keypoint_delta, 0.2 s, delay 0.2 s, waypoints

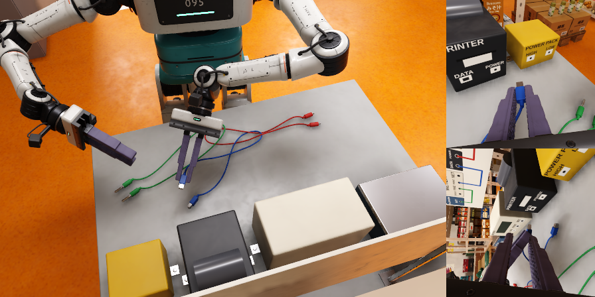R -253 671 432, 86 34 -39, -31 94 14, 26. L -126 737 411, -26 58 -78, -96 -21 16, 15. Base. Camera 1650, -3 83 56, 100 3 0

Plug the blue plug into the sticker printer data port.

R500501499500499501500499501 L516540474613505482585491502 B500500500
